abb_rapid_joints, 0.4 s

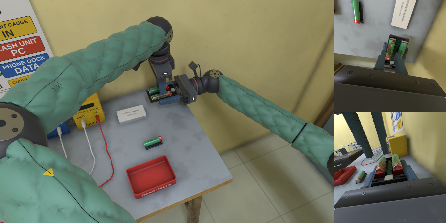R joints 68 -14 -62 44 138 -60 96, 832 487 66, -35 94 0, 94 35 -1, 58. L joints -47 129 39 92 115 -75 -44, 817 479 119, 0 0 -100, 94 35 0, 25. Torso joints 455. Camera 173 411 728, 66 5 -75, 4 -100 -4
T_ROB_R: MoveAbsJ [68.2,-14.0,-61.7,44.3,137.8,-59.8,96.5], vmax, fine, tool0;
T_ROB_R: g_MoveTo 57.7;
T_ROB_L: MoveAbsJ [-46.9,128.7,38.7,91.7,115.1,-75.2,-44.1], vmax, fine, tool0;
T_ROB_L: g_MoveTo 25.0;
Set_torso [455.3];

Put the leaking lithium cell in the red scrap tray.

T_ROB_R: g_MoveTo 47.7;
T_ROB_L: MoveAbsJ [-47.7,128.6,38.4,92.0,114.7,-74.1,-43.8], vmax, fine, tool0;
